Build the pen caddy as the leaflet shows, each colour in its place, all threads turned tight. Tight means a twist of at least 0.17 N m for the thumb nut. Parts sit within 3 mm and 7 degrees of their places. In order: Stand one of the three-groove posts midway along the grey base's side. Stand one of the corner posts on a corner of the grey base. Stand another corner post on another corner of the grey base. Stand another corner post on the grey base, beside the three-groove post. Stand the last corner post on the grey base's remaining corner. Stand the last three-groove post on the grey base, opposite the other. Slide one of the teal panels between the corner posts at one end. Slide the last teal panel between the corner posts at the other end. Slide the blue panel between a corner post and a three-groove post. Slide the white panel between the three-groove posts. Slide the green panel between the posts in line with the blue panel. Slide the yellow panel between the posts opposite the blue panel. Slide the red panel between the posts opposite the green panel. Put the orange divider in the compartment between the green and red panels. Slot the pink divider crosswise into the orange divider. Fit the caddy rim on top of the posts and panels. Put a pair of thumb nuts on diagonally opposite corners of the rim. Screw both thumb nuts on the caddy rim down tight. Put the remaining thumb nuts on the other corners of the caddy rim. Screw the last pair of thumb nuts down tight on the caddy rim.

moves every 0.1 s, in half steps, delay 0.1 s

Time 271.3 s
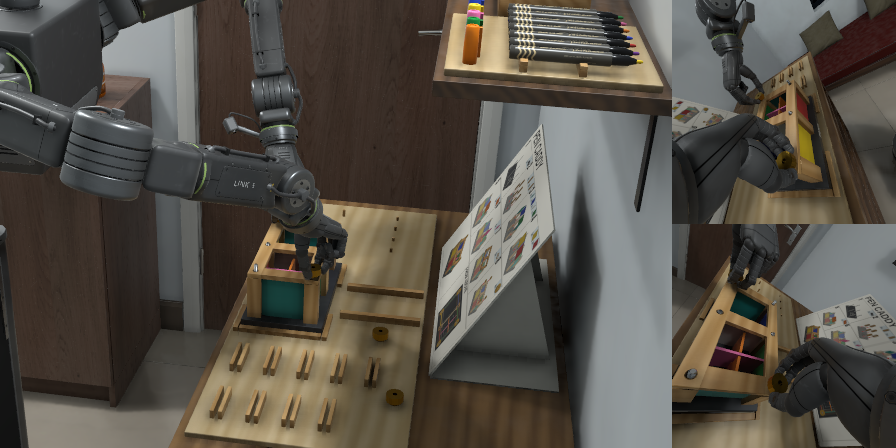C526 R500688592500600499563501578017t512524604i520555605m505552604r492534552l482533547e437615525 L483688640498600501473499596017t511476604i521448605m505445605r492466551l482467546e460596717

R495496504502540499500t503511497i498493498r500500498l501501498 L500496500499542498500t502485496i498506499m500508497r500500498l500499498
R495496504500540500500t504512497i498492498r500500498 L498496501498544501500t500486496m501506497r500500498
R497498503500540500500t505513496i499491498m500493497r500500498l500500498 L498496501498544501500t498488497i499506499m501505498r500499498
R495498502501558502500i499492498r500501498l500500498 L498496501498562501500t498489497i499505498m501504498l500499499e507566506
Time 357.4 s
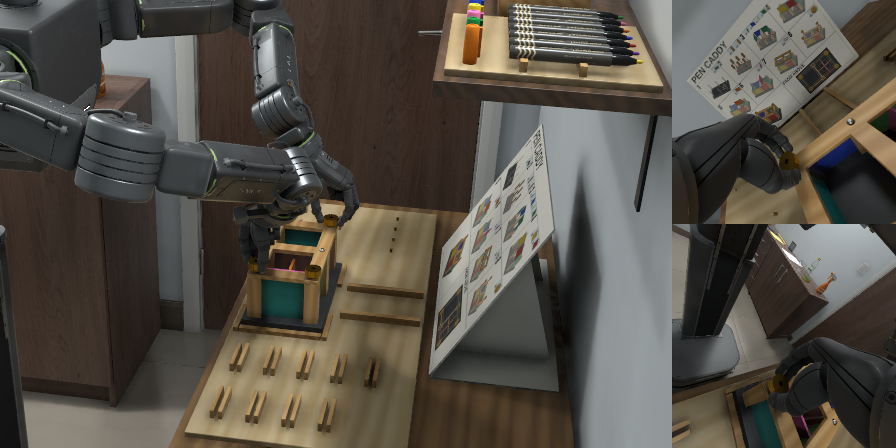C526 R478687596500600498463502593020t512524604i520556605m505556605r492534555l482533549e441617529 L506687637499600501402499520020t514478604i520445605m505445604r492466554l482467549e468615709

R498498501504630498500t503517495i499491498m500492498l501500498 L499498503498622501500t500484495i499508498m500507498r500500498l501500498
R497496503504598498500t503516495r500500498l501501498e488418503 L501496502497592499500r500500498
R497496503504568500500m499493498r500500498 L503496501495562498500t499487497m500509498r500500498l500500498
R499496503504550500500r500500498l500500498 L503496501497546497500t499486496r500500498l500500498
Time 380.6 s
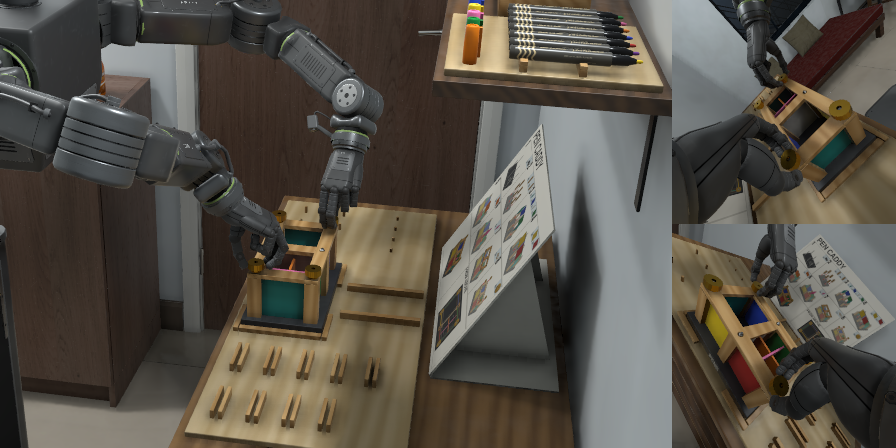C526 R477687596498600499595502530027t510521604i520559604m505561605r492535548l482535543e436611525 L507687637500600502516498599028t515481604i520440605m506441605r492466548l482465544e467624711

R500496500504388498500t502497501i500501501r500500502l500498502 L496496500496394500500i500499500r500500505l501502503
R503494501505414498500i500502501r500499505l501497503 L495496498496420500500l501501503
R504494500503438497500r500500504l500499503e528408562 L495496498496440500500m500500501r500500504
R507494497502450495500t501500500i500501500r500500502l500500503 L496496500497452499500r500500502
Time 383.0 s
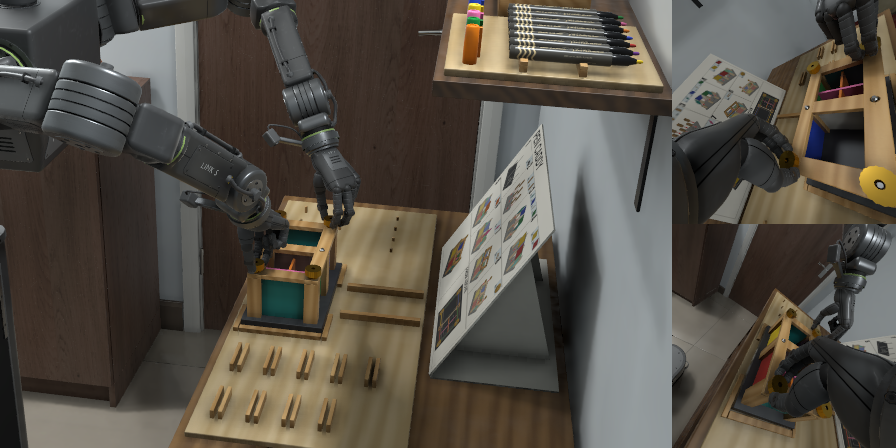C526 R478688596500600499540501591018t512523604i520554605m505554604r492533551l483533545e435601525 L506688637500600501441499581018t513476604i519445605m505445604r492466550l482467545e465607715

R495498502501540502500e499492503 L500498500500538500500e501526506
R495498504500540500500 L500498500499538498500
R496500502500560500500t503515495i499494498m500495498r500501499l500501499e485552463 L499498498500556500500t499485495m500506498r500499499l500499499e496580520
R498498501499590498500t505516495i499493498m500494498e477610449 L500498500500582500500
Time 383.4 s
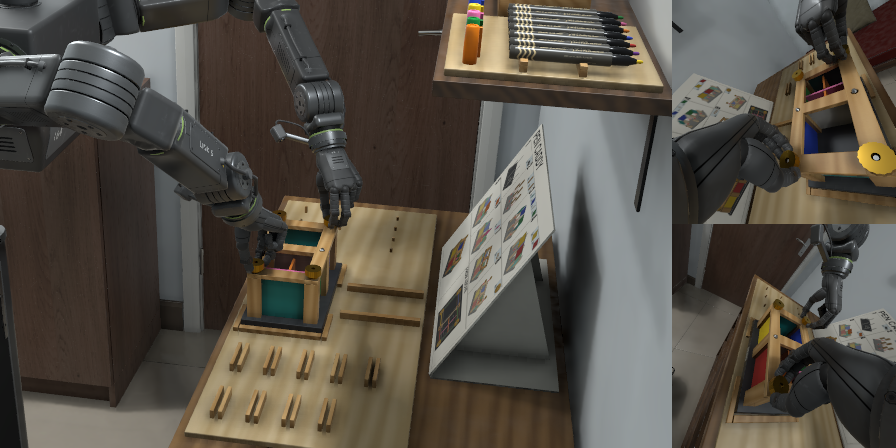C526 R477688596498600499560501580018t510524604i520554605m505555604r492533549l482533544e435597527 L506688637500600501460499592018t514476604i519445605m505446604r492466548l482466543e464609715

R501498502499618498500 L499498503498608501500
R502496499501638497500m500492497r499501499l500501499e520602504 L499498503498628501500t497483495i500506499r499499499
R503496497500642496500t504509498i500496499m500495499r500501499e549558546 L498496501496630502500t498490497i500504499m500503499r500499500
R502496499500624496500t499501500i500499500m500499500r500499500l500499500e559524563 L497496499495614502500t500499500i500501500m500501500r500501500
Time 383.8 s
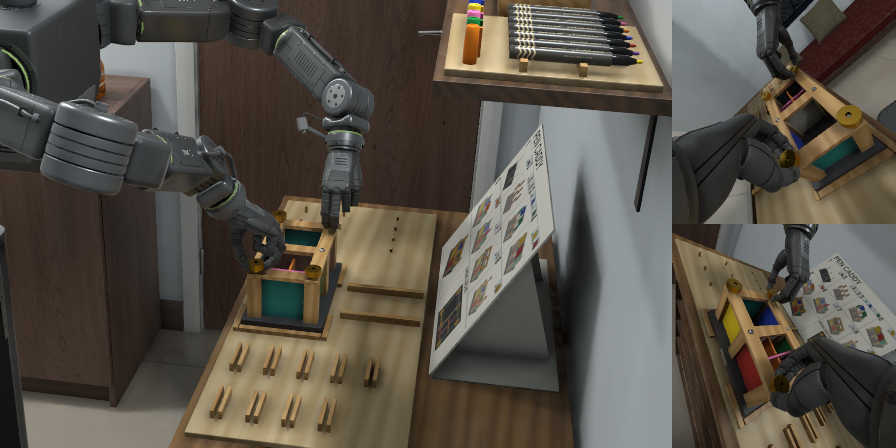C526 R477688596497600500596503529018t511525604i520555605m505556605r492535548l482535543e434612522 L507688637500600503518497598018t514476604i520445605m505446604r492465547l482465543e466623714

R500496500500584496500t498499500i499500500m500501500r500499501l500499501 L497496499495578502500t500502500i499500499m500500499r500501500
R500496500499526498500t499499500i499501500m500502500 L497496499498524501500t500503500i499499499m500499499
R497496499497466499500t500499500i500502500m500503500e485484481 L496496500500468500500t499503500i499499500m500499500
R497496497497412499500t501499500i500503500m500503500 L496494502502416499500t500503500i500498500m500498500
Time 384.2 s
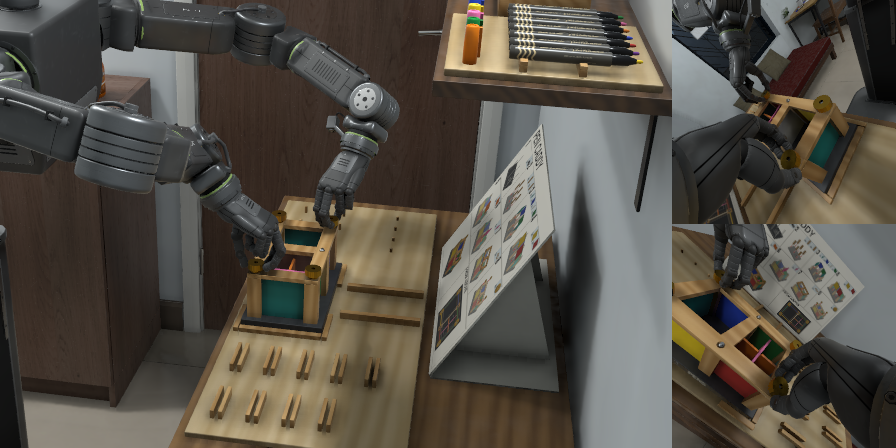C526 R478687596499600501599501489022t509521604i519555605m505557605r492534548l482534544e441615529 L507688637500600500553500585022t515479604i520443604m504444604r492466547l482465543e469628704

R496494500500378500500t501498499i500504500e446456450 L495494502502386499500i500498500m500497500
R495498498500366500500t500498499 L496496502500374500500t500502500e474446569
R497496499502368499500t501498500i500502500m500501500r500500501l500500501e482420499 L496496500497378499500
R500494500504394498500t502498501i500502500m500502500r500500503l501499502 L497494499496402500500t499502500m500498501r500500503l501502502
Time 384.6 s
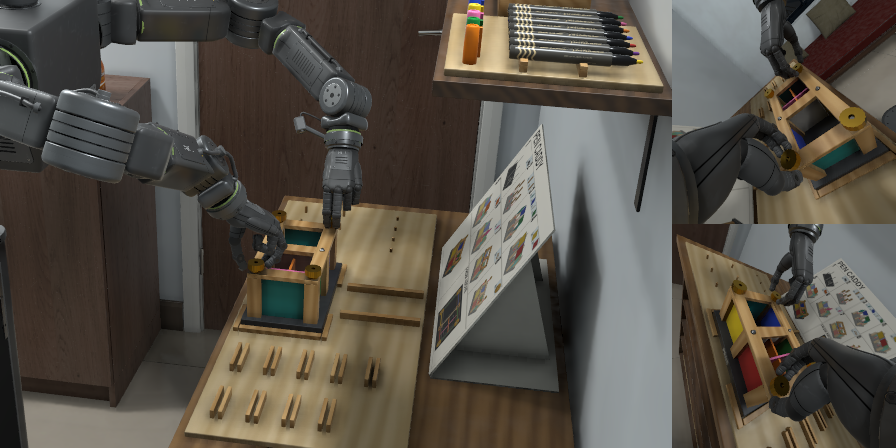C526 R477688596498600499586503551027t510519603i519559605m505559605r492534549l482534544e434609523 L507687637500600503494497600027t514481604i519441604m505442604r492466547l482465543e465623715

R504494498505422498500l501499504 L495496498494428501500i500499501l500501504
R504494498503446497500r500499503e523422555 L495496498496448500500t499501500i500498501m501498501r500501506
R507494497500458496500t501500500m501500500r500500502l500500503 L496498500498458501500l500500502
R504496500501460497500t501500500r500500502l500500502e500524489 L496498500498460501500t499500500l500500501
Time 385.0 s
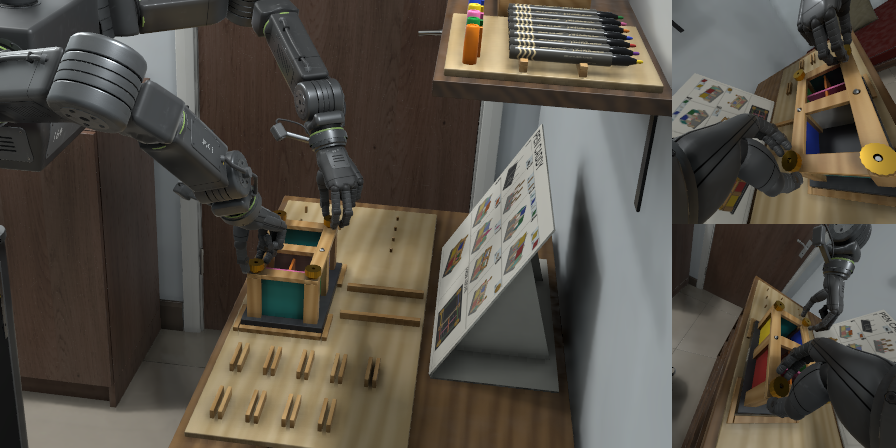C526 R477687596499600500554501584031t511517604i519561605m505561605r492533552l482533548e436594528 L507687637500600501454499589030t514483604i520439605m505440605r492466552l482467546e464613717

R501498502501460497500r500500502 L497498499500462500500r500500502l500500501
R494498501503458501500l500500501e481592449 L497498497500462500500l500500501
R496498500500442500500r500500501l500500501e485608456 L497498497500446500500l500500501
R497500497500408500500r500501501 L496500500500416500500m500499500l500500501
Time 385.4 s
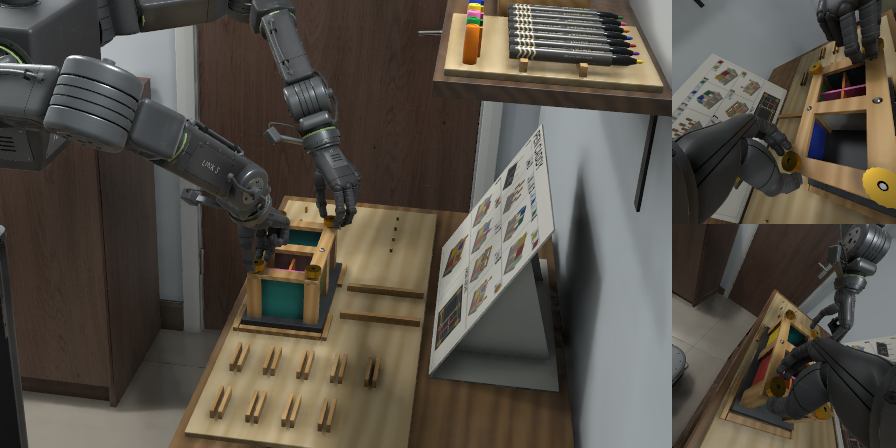C526 R478687596500600499534501594031t512518604i519561605m506561605r492533554l482533549e435600525 L507687637499600501436499577031t513483604i519439605m505439605r492467555l482467548e464611717

R497500497500376500500 L498500501499384498500l500500501
R496500500503356501500e550576548 L503498501498366496500l501501502e526538446
R496500502505358502500t500505500i500496500m500496500 L504498498498368496500t500496500i500505500m500505500e531520427
R497500503503378503500 L500498500498386496500m500505500e530496416
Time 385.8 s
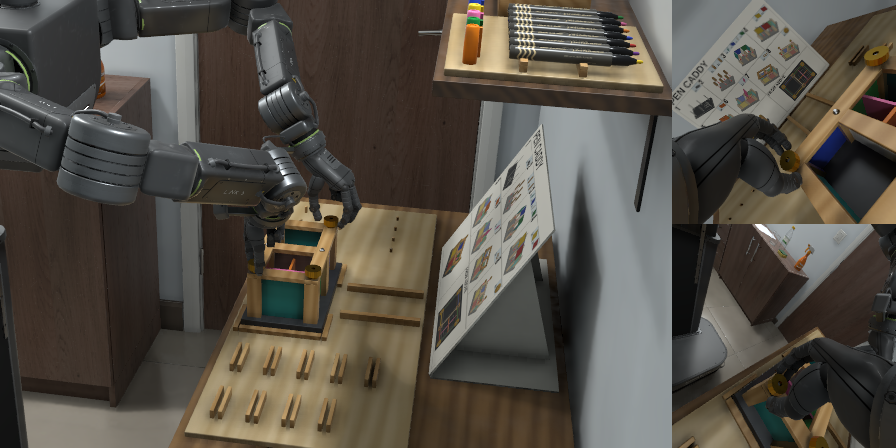C526 R478687595500600498479502598031t512518604i519561605m506561605r492534555l482533550e437616525 L506687637498600501406498535031t513483604i519439605m505438605r492467555l482467549e466616714

R497500503503412501500t500505500i500496500m500496500 L498498501501416497500t500496500i500505500e523482426
R496498502500448500500t500504500i500496500m500496500 L496498500501450497500t500499500i500504500m500504500
Rt501504499i500498500m500499500 Lt500497499i500502499m500501499
R496498502t501511497i500496499m500497499r500500498l500500498 L498498501502492499500t501489498i500505499m500505499r500499498l500499499
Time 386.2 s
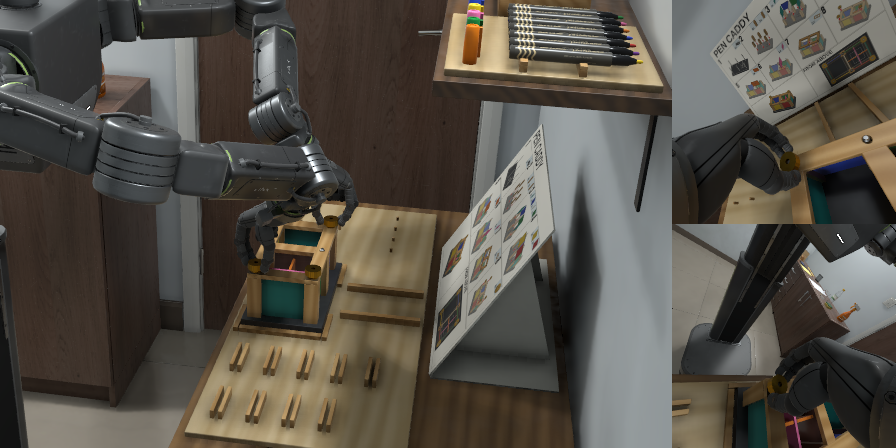C526 R478687596500600500430500571022t513522605i519557605m506556605r492534555l482533550e445620534 L507688637500600499402499483023t513480604i519445606m505444605r492467555l482468550e470615703

Rt501517494i499493497m499494497l501500498 Lt501483495i499508497m499507497r500500497l500500498
Ri499493498r500500498 Li499508498
R496498502499502498500t501518495i499492498m500493498r500500498l501500498 L498498501500504500500t502483495i499508497m500507497r500500498l501500498
R496498502499522498500t501517495r500500498 L499498503500522500500i499508498m500507498r500500498l501499498e497484508
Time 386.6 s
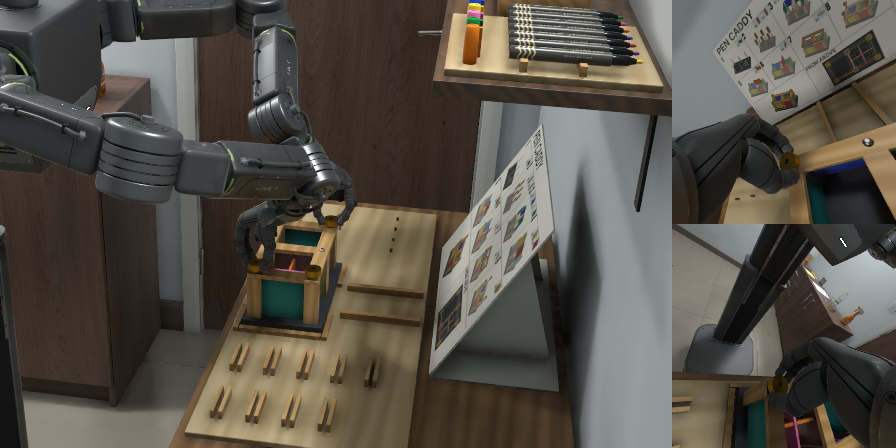C526 R478687596500600500427500569019t513524604i519555605m505555604r492534553l483533548e445620535 L507688637500600500402500479018t512477604i520447605m505446604r492467553l482468548e470615702

R496498502499548498500r500500498l500500498 L497498503500546500500r500500498
R496500502499586498500r500500498l500500498e462488449 L496498502500580500500m500506498r500500498l500500498
R498500501500618500500r500500498 L496498502500610500500t501483495r500500498l500500498
R498498501502636499500e442462436 L496498502500628500500e474470560
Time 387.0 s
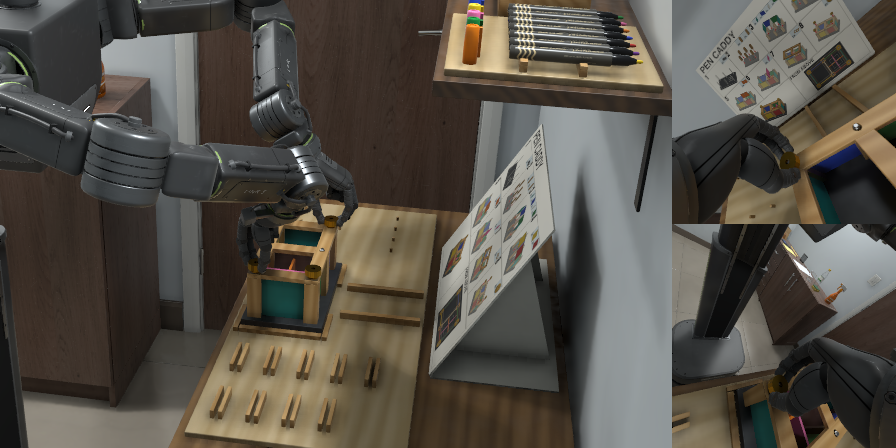C526 R478688596500600499444501583018t512524604i520555605m506555605r492534551l483533546e442619531 L507688637500600500400500500018t514477604i520447605m505447604r492467551l483467546e469612705

R498500501502640499500r500500498l500501498 L497500503500634500500t500485496i499507498m500505498r500499498l500499498e479470545
R498498501504624498500 L496498502499618498500t500487497
R499498503504602498500 L499498503497598499500t500488497
R496498502504584500500t503516495r499501499l500501499e503422521 L501498502497578499500t500489497m500508497r499499499l500499499e499476492
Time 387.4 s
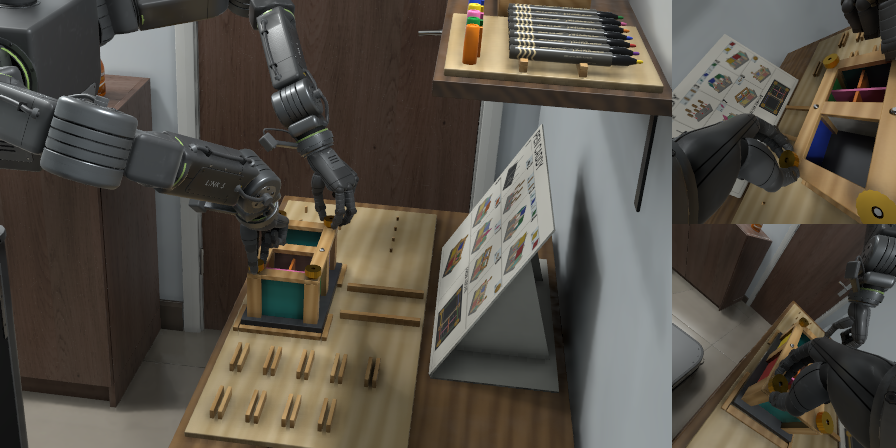C526 R478688596500600497524502597018t512524604i520555605m506555605r492534548l482534544e434610522 L506688637499600502429498571018t513475604i520445606m505444605r492466548l482466543e465607714

R495498502503574501500e497474503 L503498501497568499500t500490497
R495500504503576501500 L502498499497572499500e498576525
R497500503500596500500 L500498500497590499500m500507498r500499499
R501498502501618497500t505515496m499492497r500501499 L499498503498610501500m500504499
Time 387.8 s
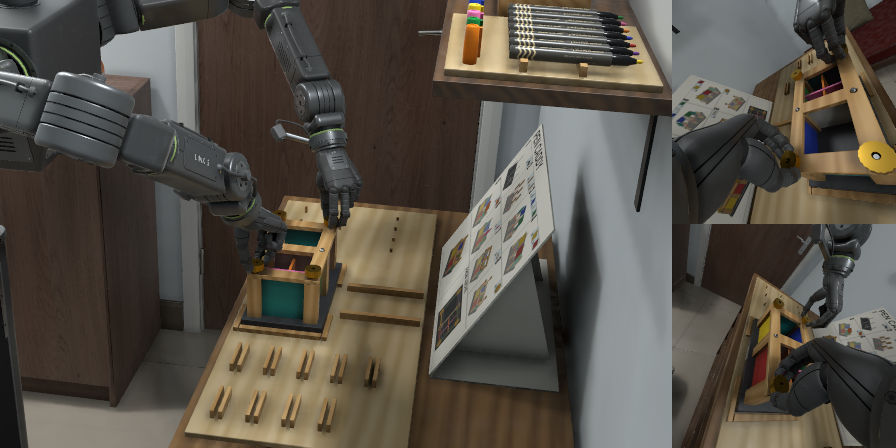C526 R477688596498600499563502578018t510525604i520554605m505556605r491535548l482535543e433604522 L507688637500600502464498593018t514477604i520446605m505447604r491465547l482465543e465607714

R503498501500638496500 L497498503496626502500i499507498
R504498498502646495500t505511497i499495498m500492497e547562540 L497498503495634502500t499491498i499505499m500503499
R502498499500630496500t501503499i500498499m501498499 L496498502495620502500t499498499i499503499m500502499
R502496499500602496500t498499500i500499500m501501501r500499501e555512559 L496498502495594502500t500502500i500501499m500501499
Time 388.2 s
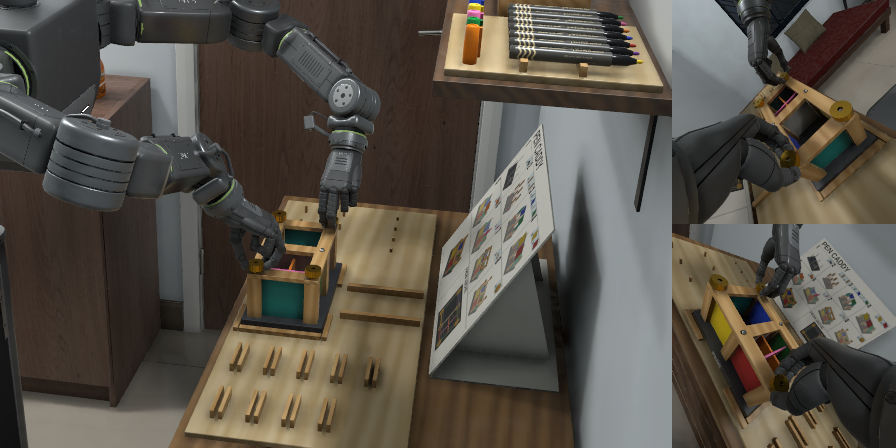C526 R477688596498600500599502516018t511525604i520555605m505556605r491535547l482535543e434617522 L507688637501600502531498595019t514476604i520445606m506445605r492464547l482465543e466623712

R500496500498544496500i500501500m500502500 L496496500497540503500t500503500i500500499m500500499
R498496501497486499500t500499500i499502500m500503500 L496496500499484503500t500503501i500499500m500499500e497494508
R498496501498430501500t501499500i500503500m500503500 L496494502500428500500t500503500i500499500m500498500
R496494502500392500500t501497499i500504500m500504500e449464451 L496494502502392499500t499504500i500495500m500495500r500501501l500500501
